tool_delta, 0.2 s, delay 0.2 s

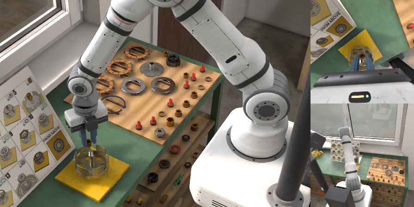R -170 1079 1056, 1 100 0, 88 0 48, 18. Base. Camera 1192, 1 66 75, 100 -2 0

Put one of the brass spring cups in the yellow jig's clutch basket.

R499492517501501500493 B500500500
